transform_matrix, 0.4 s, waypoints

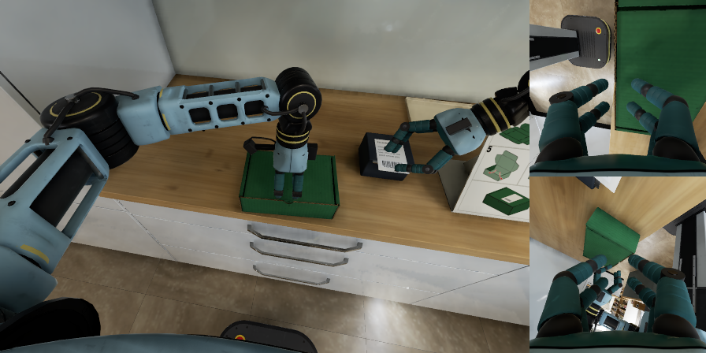R 491 -211 189, -6 67 -74, -83 -45 -33, 27, tips 19 -22 131, 19 22 131, -19 22 131, -19 -22 131. L 427 10 116, -14 -2 -99, 99 7 -14, 29, tips 19 25 129, 19 -20 129, -19 -20 129, -19 21 129. Base. Head 10 54. Camera 127 10 563, 58 10 -81, 17 -99 0
right matrix: 0.558 -0.827 -0.062 0.491 -0.594 -0.451 0.666 -0.211 -0.579 -0.335 -0.744 0.189; gripper: 0.027; thumb: 0.019 -0.022 0.131; index: 0.019 0.022 0.131; middle: -0.019 0.022 0.131; ring: -0.019 -0.022 0.131
left matrix: -0.077 0.987 -0.144 0.427 0.997 0.075 -0.022 0.010 -0.011 -0.145 -0.989 0.116; gripper: 0.029; thumb: 0.019 0.025 0.129; index: 0.019 -0.020 0.129; middle: -0.019 -0.020 0.129; ring: -0.019 0.021 0.129
base: 0.000 0.000 0.000
head: 0.167 0.936

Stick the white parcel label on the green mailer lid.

right matrix: 0.558 -0.827 -0.062 0.491 -0.595 -0.451 0.665 -0.210 -0.579 -0.334 -0.744 0.188
left matrix: -0.075 0.996 -0.041 0.437 0.986 0.068 -0.149 0.048 -0.146 -0.052 -0.988 0.133; gripper: 0.035; thumb: 0.019 0.026 0.131; index: 0.019 -0.026 0.131; middle: -0.019 -0.026 0.131; ring: -0.019 0.026 0.130
head: 0.165 0.936
